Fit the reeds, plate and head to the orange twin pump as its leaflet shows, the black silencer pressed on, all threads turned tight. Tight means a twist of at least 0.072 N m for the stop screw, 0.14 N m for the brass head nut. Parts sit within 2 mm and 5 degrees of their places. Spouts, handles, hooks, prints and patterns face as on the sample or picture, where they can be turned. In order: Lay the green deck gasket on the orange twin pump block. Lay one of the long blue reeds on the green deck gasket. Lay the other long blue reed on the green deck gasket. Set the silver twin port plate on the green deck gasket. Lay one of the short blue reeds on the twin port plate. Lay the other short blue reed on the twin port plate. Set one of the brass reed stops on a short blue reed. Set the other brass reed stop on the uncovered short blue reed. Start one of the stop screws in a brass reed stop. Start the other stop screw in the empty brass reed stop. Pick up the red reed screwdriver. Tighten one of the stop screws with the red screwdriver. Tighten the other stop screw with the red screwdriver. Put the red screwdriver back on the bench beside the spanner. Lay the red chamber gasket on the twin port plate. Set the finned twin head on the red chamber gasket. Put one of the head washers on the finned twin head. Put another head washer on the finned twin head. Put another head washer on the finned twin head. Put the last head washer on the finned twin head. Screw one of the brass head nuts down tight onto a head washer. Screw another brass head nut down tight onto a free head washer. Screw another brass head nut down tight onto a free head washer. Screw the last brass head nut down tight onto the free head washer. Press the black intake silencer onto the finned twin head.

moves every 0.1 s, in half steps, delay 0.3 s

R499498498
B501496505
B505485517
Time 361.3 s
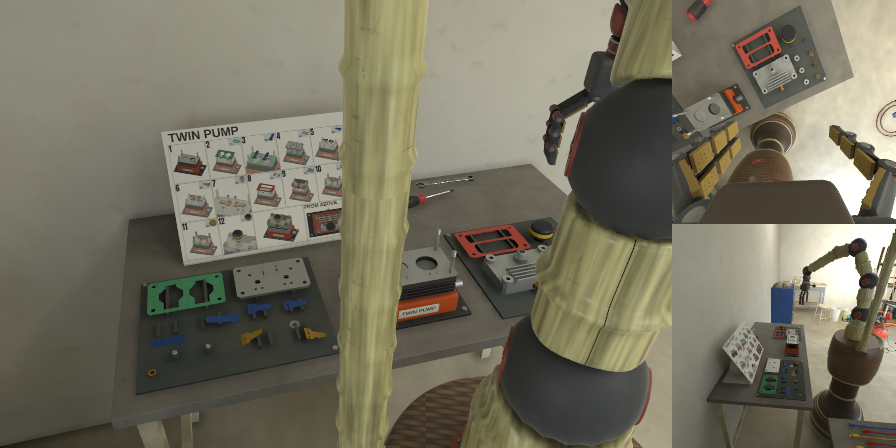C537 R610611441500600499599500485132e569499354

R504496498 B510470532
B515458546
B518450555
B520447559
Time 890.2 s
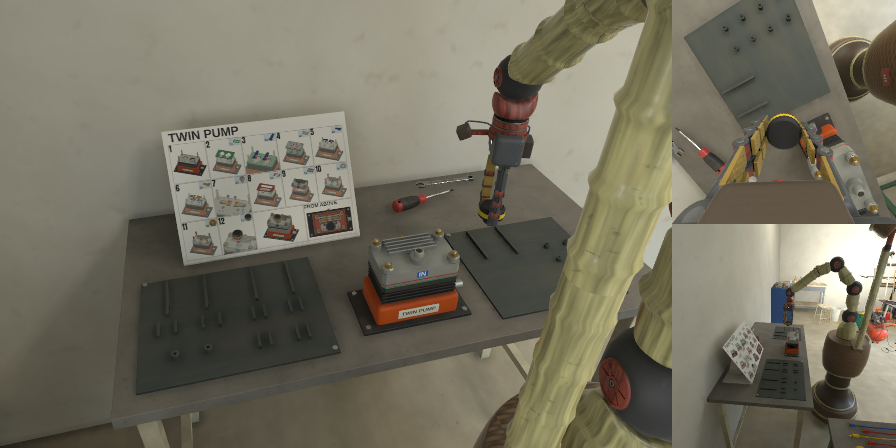C537 R580652467501600500484500401049e588525382

R419464442498482502500
R417470441498482502500
R419478441498482502500
R422484444498482502500
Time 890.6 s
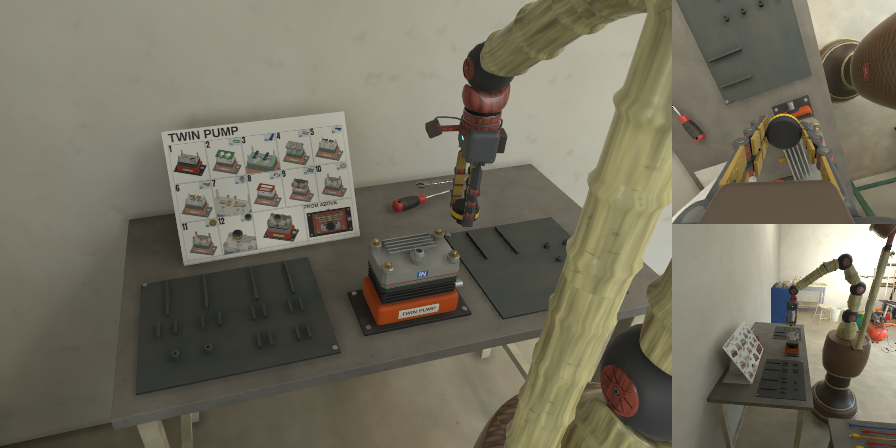C537 R563644455500600500498500400049e584520369

R440504455498486500500
R459524470498490502500
R479532485
R493526495
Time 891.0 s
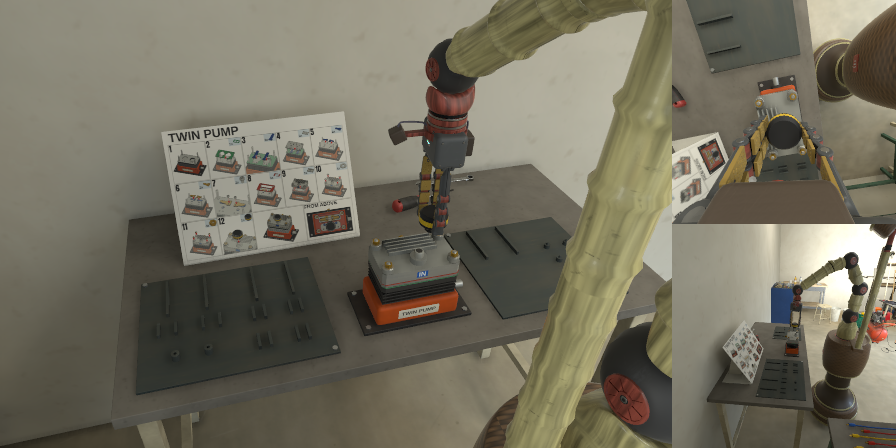C537 R545640443501600500511500401049e582518361

R501514496
hold
hold
hold
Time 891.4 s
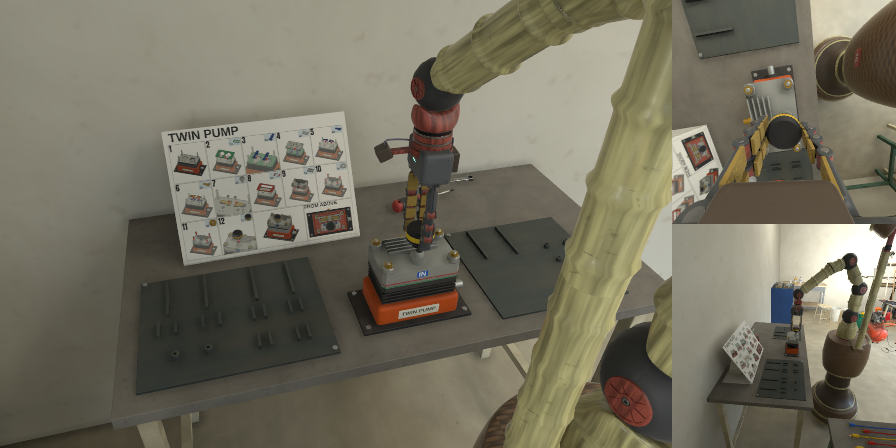C537 R541647440500600499514499401049e580519362

hold
hold
R504498499
R506498499
R506496499
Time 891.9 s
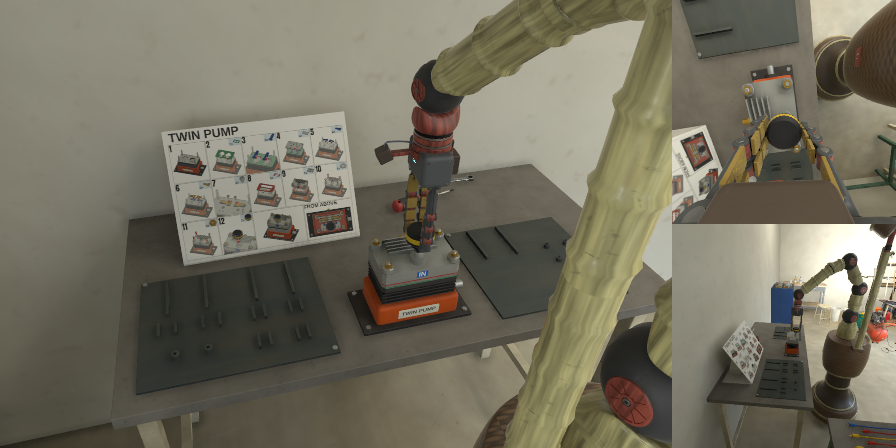C537 R541647440500600499514499401049e580519362

hold
hold
hold
R502500498
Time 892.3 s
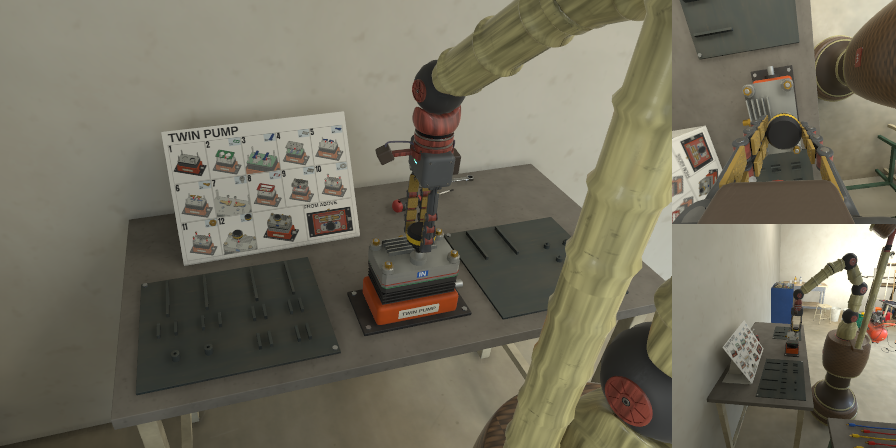C537 R542647440499600499514499401049e580519362

R501502496
R501504496
R501506496
R502508498
R502508498
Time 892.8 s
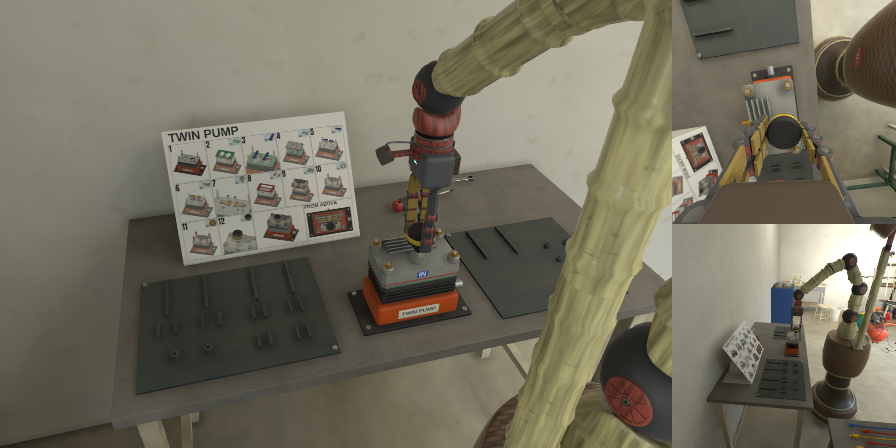C537 R541648440500600499514499401049e580519363

R502506498
R502506498
R502506498
R502506498
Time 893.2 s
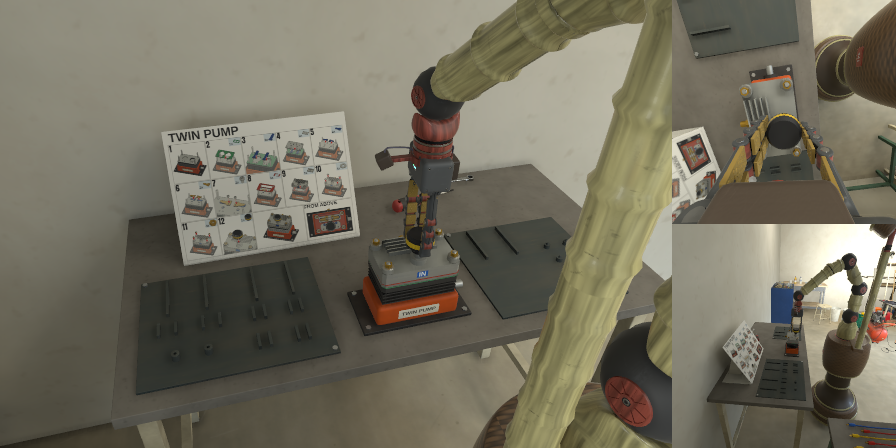C537 R541650440500600499514499401049e579520363

R502506498
hold
hold
hold
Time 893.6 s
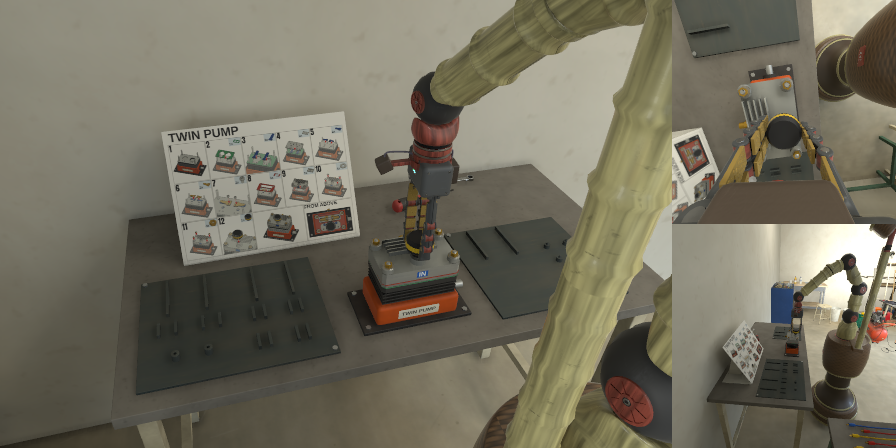C537 R541652440500600499514499401049e579520364

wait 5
R502502498500500500500
R502506498
R502510498
R502516498
R502520498
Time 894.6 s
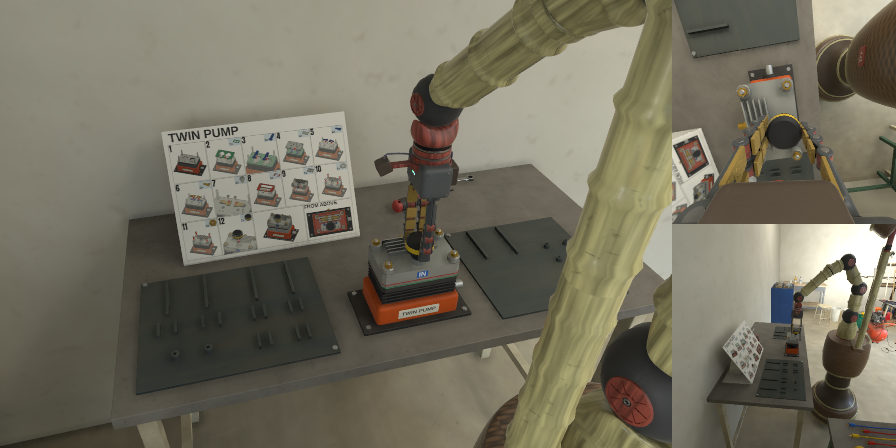C537 R541652440500600499514499401049e578520365

R502524498
hold
hold
R502514498
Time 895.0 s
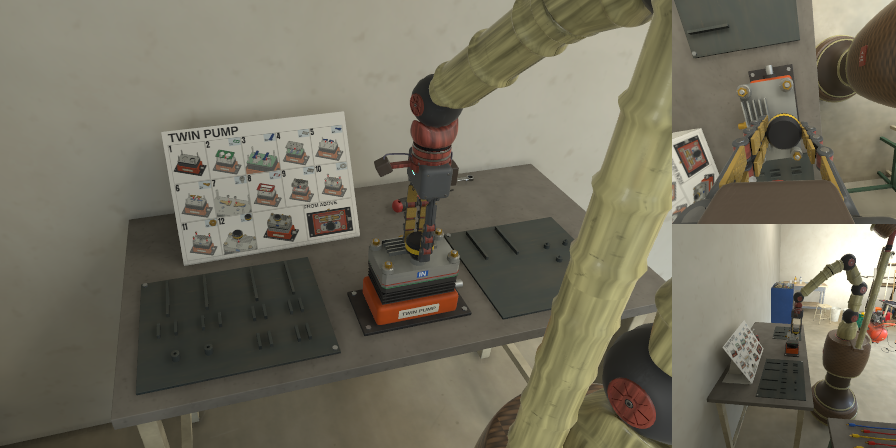C537 R541653440500600499514499401049e578521365

R502508498
R502500498
R502492498
hold
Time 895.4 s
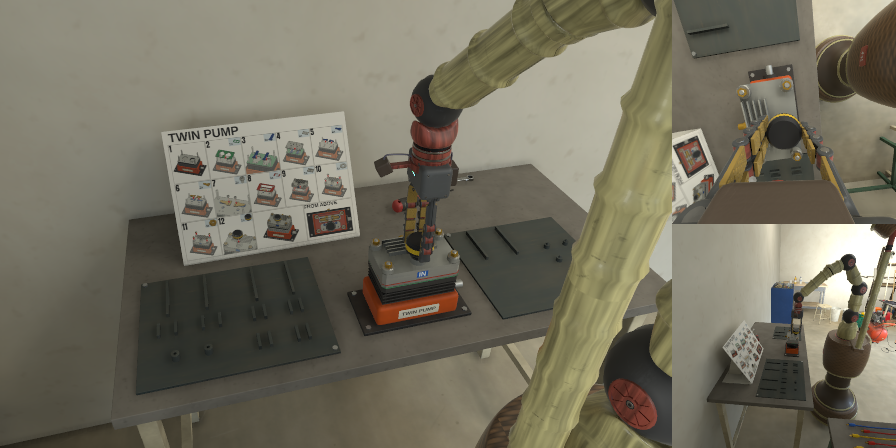C537 R541653440500600499514499401049e578521366

hold
R503496495
hold
R503496495500500500500
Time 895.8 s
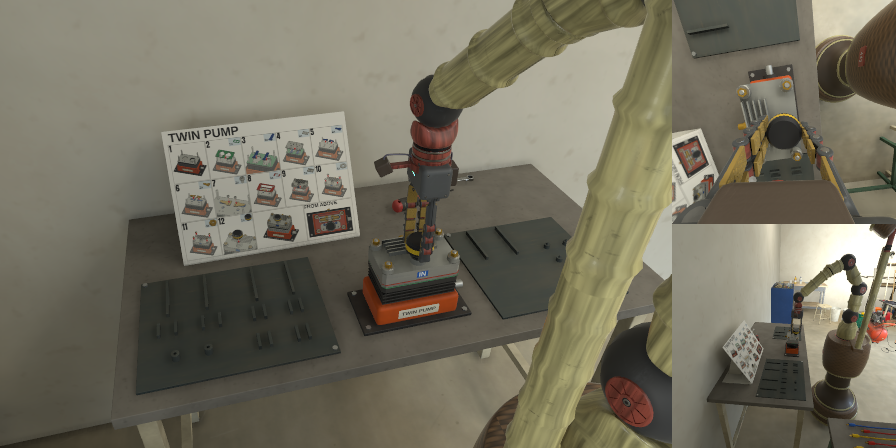C537 R541653440500600499514499401049e578520365

hold
R503496495500500500512
hold
hold
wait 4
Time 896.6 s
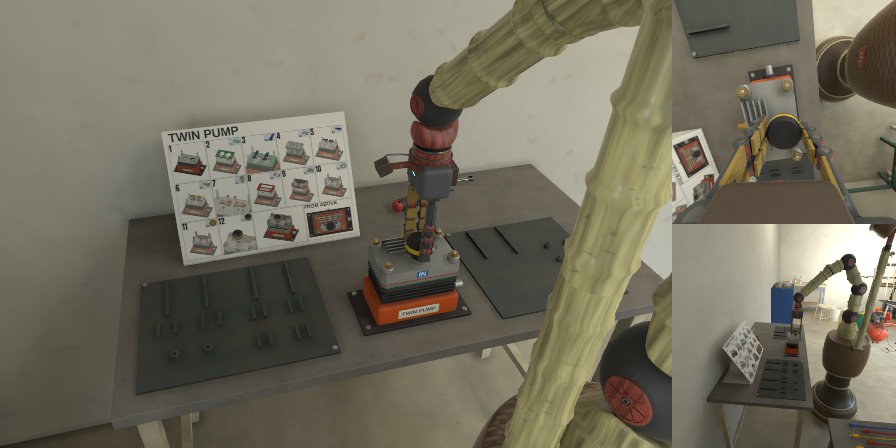C537 R541653440500600500514500401049e579520364

hold
hold
R502496500
hold
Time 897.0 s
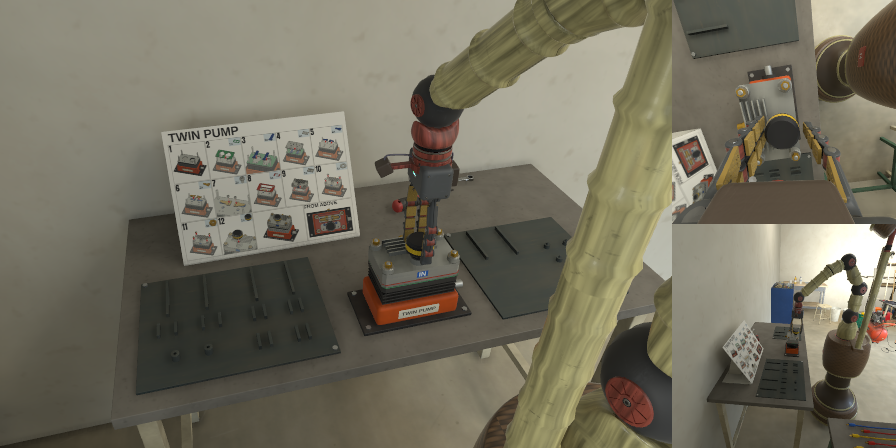C537 R542652439500600500514500401061e579520364

hold
hold
R502484500
R502468500
R502452500
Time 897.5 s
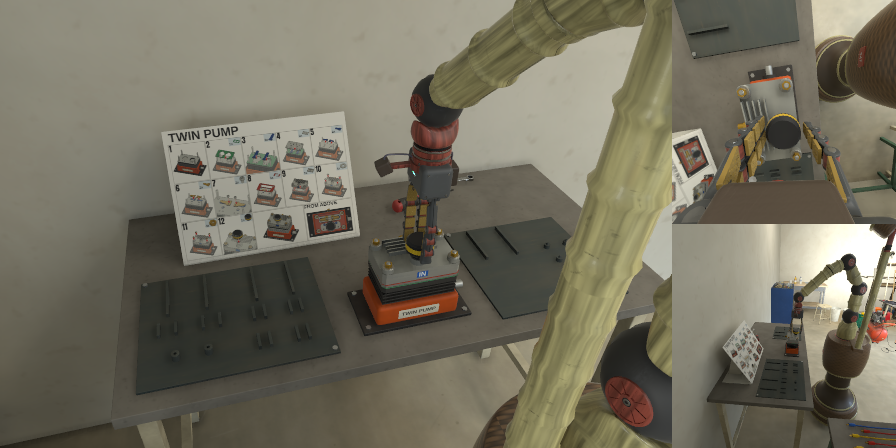C537 R541652440500600499514499401061e579520364

R504442497
R507438491
R515440481
R527440465
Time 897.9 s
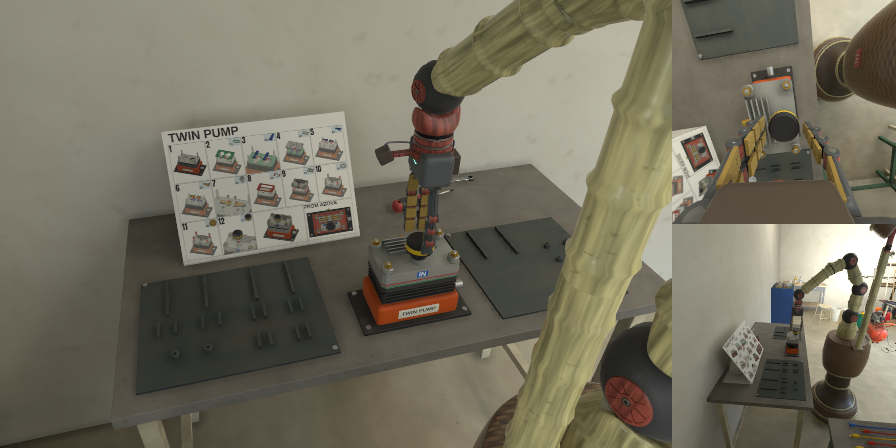C537 R541645440500600500514500401061e580519362

R538438449
R546436436
R550438433
R546444436498500500500
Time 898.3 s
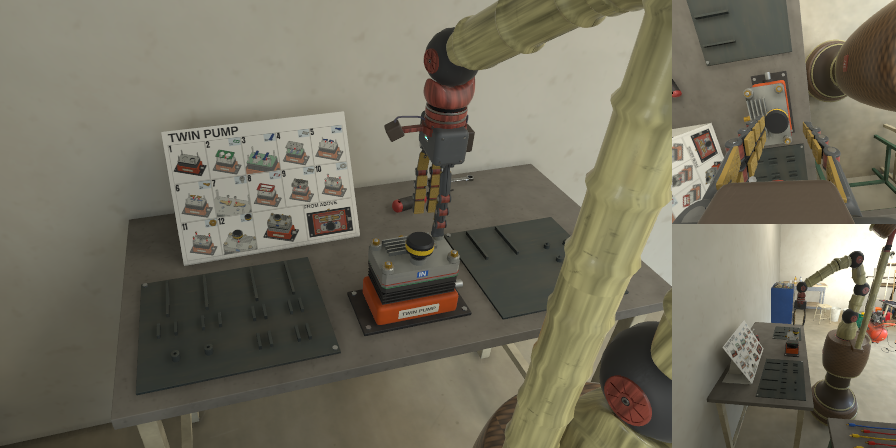C537 R545633435500600500514500401061e585516352

R539450445
R530464461
R520478476
R510490488
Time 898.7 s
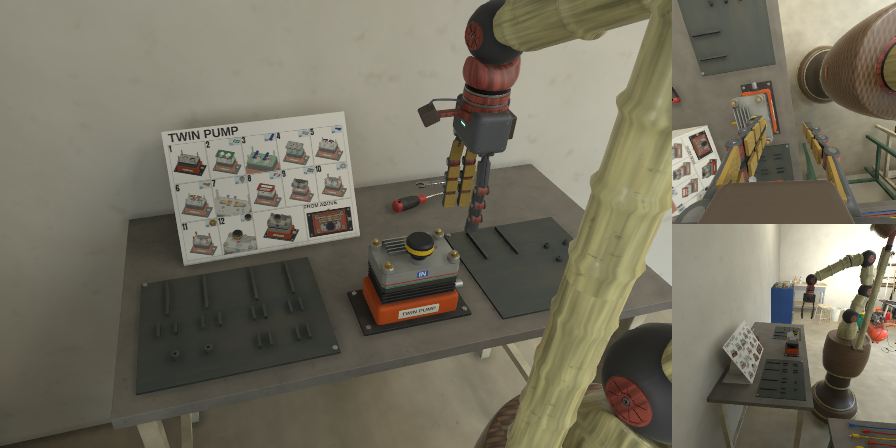C537 R555620421499600500514500401061e594514333

hold
hold
hold
hold
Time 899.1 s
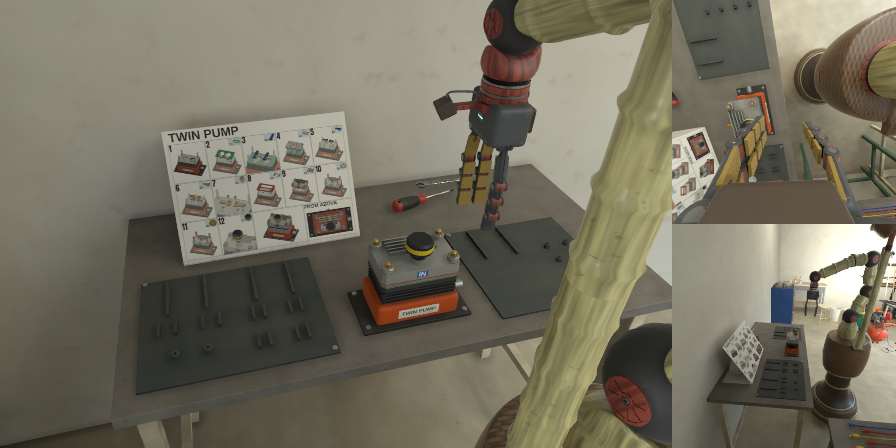C537 R558616416499600499514500401061e597514325

hold
hold
hold
hold
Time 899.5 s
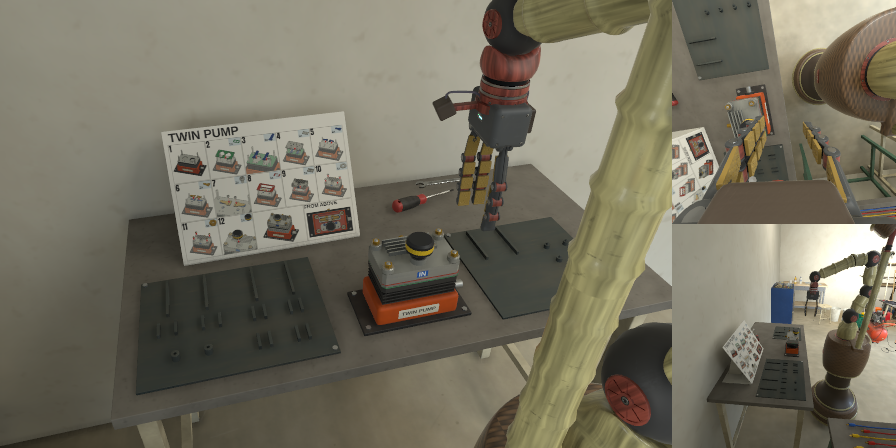C537 R558616416500600499514499401061e597514325

hold
hold
hold
hold
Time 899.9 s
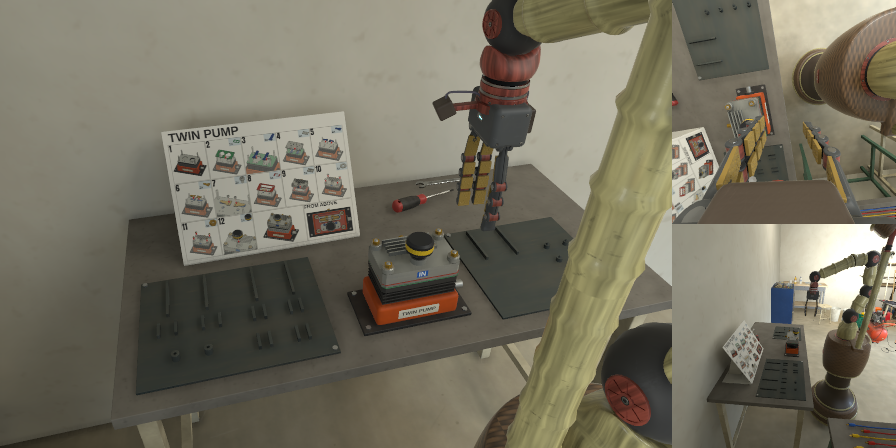C537 R558616416500600499514499401061e597514326

done
